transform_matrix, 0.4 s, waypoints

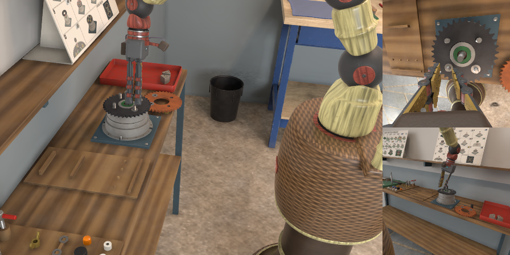R 655 14 145, 0 24 -97, -1 -97 -24, 25. Base. Camera 373 1166 800, 7 -84 -54, -99 -12 6
matrix: 1.000 -0.005 0.001 0.655 -0.005 -0.970 0.244 0.014 0.000 -0.244 -0.970 0.145; gripper: 0.025
base: 0.000 0.000 0.000

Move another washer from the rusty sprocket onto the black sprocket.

matrix: 0.994 -0.102 0.024 0.650 -0.105 -0.966 0.236 -0.034 -0.001 -0.237 -0.971 0.173; gripper: 0.036
